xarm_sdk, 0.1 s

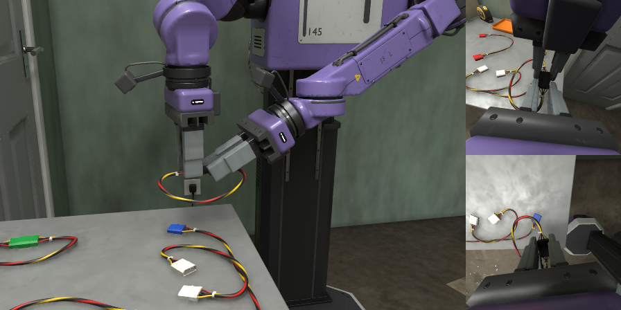R 455 -383 899, 0 1 -100, -99 -16 0, 23. L 449 -344 893, 10 -86 -50, -99 -12 0, 22. Camera 1122 -460 1115, -94 20 -28, 21 98 1
right.set_servo_cartesian([454.8, -383.3, 898.8, 179.9, 0.6, -80.6])
right.set_gripper_position(209)
left.set_servo_cartesian([449.3, -344.3, 892.6, 179.7, -60.3, -83.0])
left.set_gripper_position(197)

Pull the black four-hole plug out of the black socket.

right.set_servo_cartesian([455.1, -385.7, 899.4, 179.9, 0.0, -80.2])
right.set_gripper_position(3)
left.set_servo_cartesian([446.8, -341.2, 892.5, 180.0, -59.8, -78.8])
left.set_gripper_position(0)
